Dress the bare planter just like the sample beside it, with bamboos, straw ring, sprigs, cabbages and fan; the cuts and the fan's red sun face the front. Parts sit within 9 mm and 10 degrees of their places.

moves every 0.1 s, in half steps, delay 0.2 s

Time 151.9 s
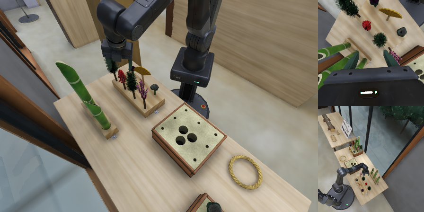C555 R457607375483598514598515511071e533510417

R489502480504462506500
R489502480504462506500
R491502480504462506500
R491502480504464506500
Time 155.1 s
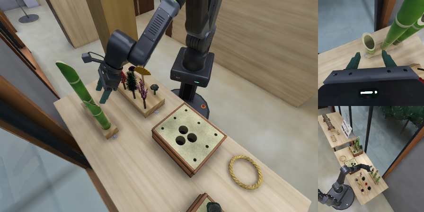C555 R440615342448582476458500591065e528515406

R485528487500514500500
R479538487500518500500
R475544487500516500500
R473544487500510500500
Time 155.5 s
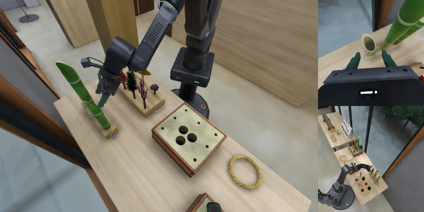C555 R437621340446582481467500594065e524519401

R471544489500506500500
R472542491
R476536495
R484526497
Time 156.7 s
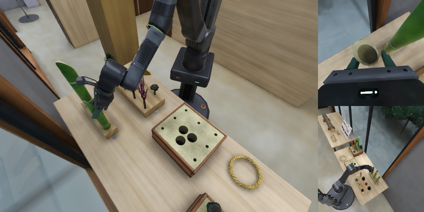C555 R428634336445582484472500596043e514529392

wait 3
R502478500
R502458500
R502436502
R506428502
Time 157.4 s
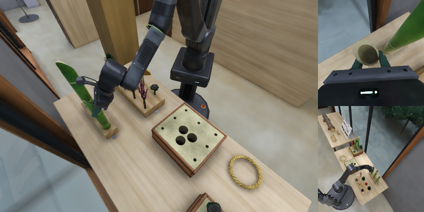C555 R428632336445582484472500596043e516527394

R518436497500502500500
R536452490500504500500
R559460485500506500500
R581462484500508500500
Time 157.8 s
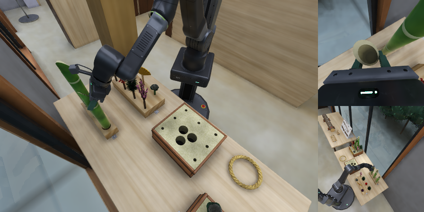C555 R430619336445582484473500596043e522522397

R597464485500508500500
R602466487500510500500
R602468489500510500500
R604472489500510502500
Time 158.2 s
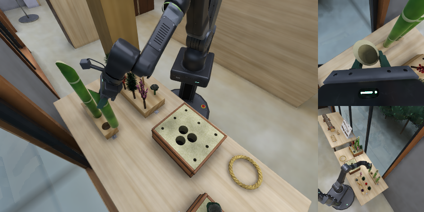C555 R448611332444582487478500598043e533516401

R604474491500510502500
R604476491500510500500
R606478491500510500500
R606482489500510500500
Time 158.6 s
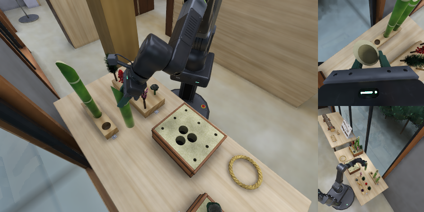C555 R470606330442581492486500599043e544513404

R606486489500510498500
R606490489500510498500
R606492489500510498500
R608496489500510498500
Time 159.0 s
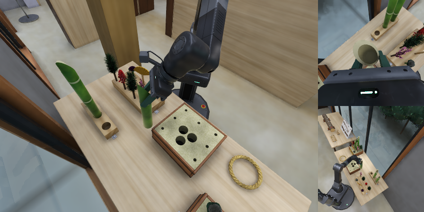C555 R492602327442582496493500600043e553511406

R608498491500510498500
R604500493500508500500
R592504496500508500500
R574508499
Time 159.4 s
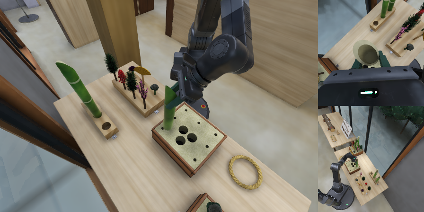C555 R515602325442582500500500600043e561511405

R546514500500504498500
R522518503
R508512502500502500500
hold
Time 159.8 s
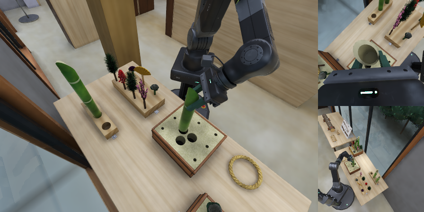C555 R528604324443582502504500600043e565512403

R500498502
hold
hold
hold
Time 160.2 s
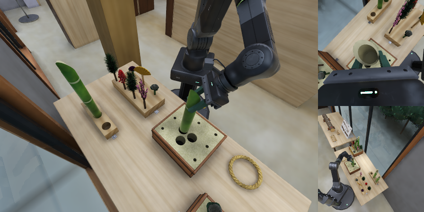C555 R529605325442582502504500600043e565512403

hold
R498498502
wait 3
R498506504
R498514504
R498518504
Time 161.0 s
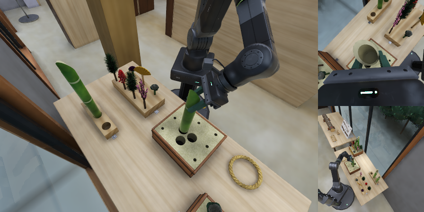C555 R528606325442582502504500600043e565512402

R500518504
R500526504
R500534502
R498544502
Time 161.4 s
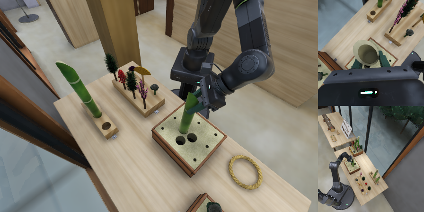C555 R528612325442582502504500600043e565513400

R500548502
R500544504
R500532502
R500516502
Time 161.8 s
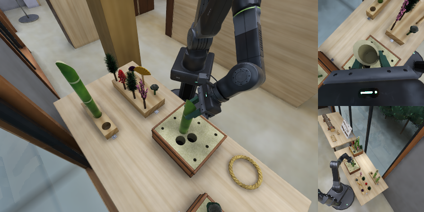C555 R528621325442582502504500600043e566516395

hold
R500498504
hold
R498498502500500500511
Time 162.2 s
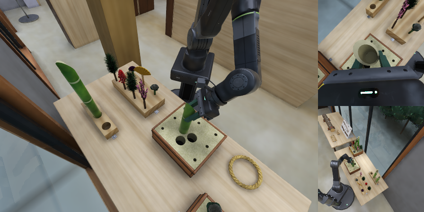C555 R528623325442582502504500600043e566517394

hold
hold
hold
hold
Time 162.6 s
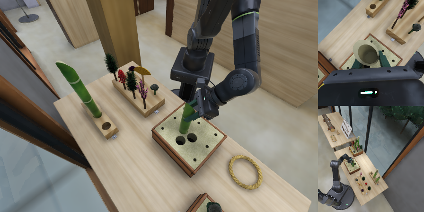C555 R528623325442582502504500600054e566517394

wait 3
R512482501
R524464501
R534444500500498500500
R536434498500496500500
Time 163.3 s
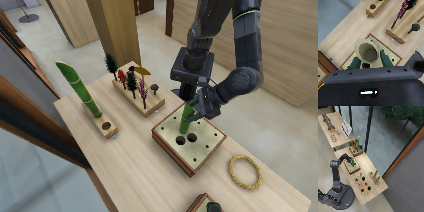C555 R531619325442582502504500600054e567516396

R516422489500490500500
R483420483500482502500
R447420486498476504500
R424426494496474506503
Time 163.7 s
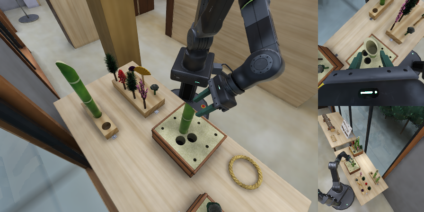C555 R534604322442581498496500600054e567512403

R408436506498476506500
R401446515498478508504
R399456525498480506500
R400466537498482506500
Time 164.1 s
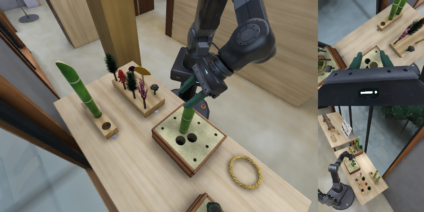C555 R515590322440579486479501598058e560508414

R400476545498482504500
R402482549500484504505
R404490553500486502500
R407496556498486502500
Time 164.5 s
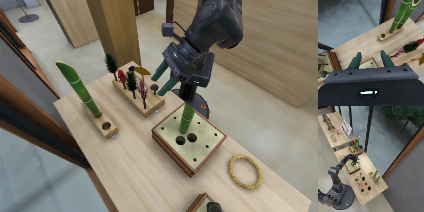C555 R494585331440577478466501594063e555505424

R407498560498486502500
R407502560498488502503
R407504558496490502500
R407504556496490504500
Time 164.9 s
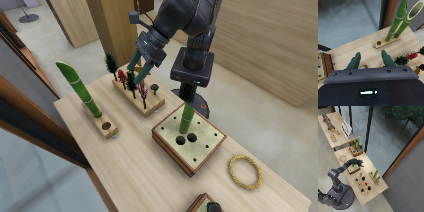C555 R474585343442576471456501590066e552504431

R404502553496490506500
R402502549494490506500
R398502547494492508500
R398502543495494512500
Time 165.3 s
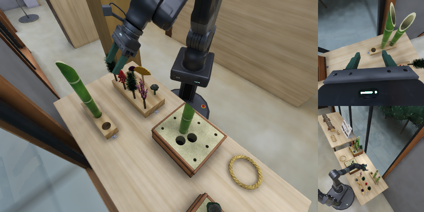C555 R453585354443574464449503586066e548505432

R402504535497496514500
R409506526497498512500
R433508515498498508500
R456510504500498506500
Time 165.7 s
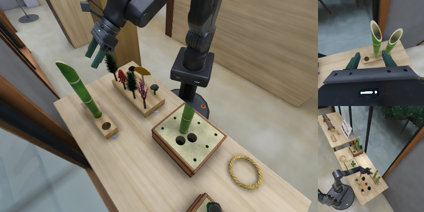C555 R432586362438567459446501584066e539506428

R482506501500500504500
R496502500
hold
hold
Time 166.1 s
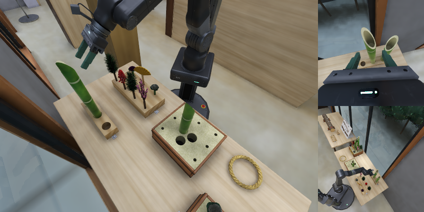C555 R426588362437566459445500584066e535508426

hold
hold
R504498500
R506498498
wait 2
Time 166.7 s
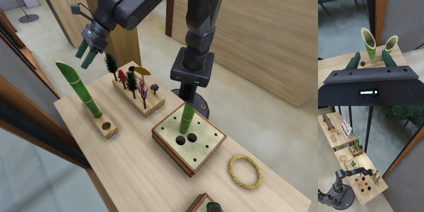C555 R426588362437566459445500584066e535508426

hold
R492510494500506500500
R481522485500512500500
R471536475500512500500
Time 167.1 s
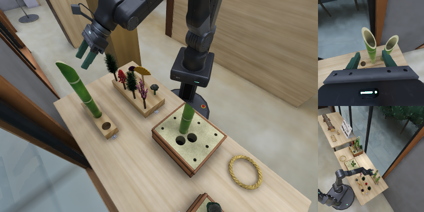C555 R426588362436565459446500584066e534508425

R463538474500510500500
R459542476500508500500
R459540480
R467532484498502502500
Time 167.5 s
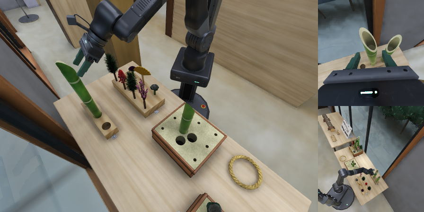C555 R419596357434566465453500588066e525513417

R475524487
hold
R498502500
hold
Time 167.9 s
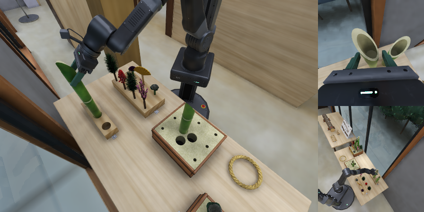C555 R412603353433566466455500589066e518517413

R502498502500500500467
hold
hold
hold
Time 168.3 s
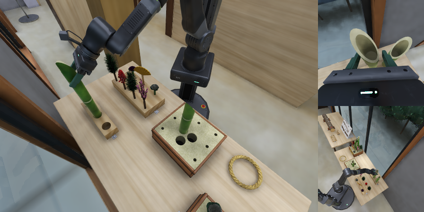C555 R412603353433566465455500589066e518517413

hold
hold
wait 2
R502478502
R502456502
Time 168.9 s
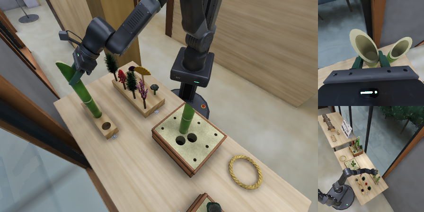C555 R412603353433566465455500589043e518517413

R504432500
R508424500
R522430491500502500500
R539446480500506500500
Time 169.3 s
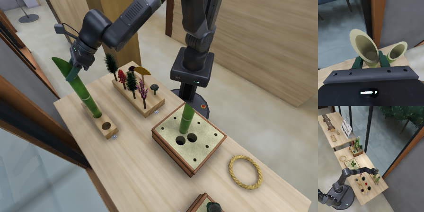C555 R412594353433566466455500589043e523514415

R563454467500510500500
R582456460500514500500
R592460458500516500500
R596464459500518500500
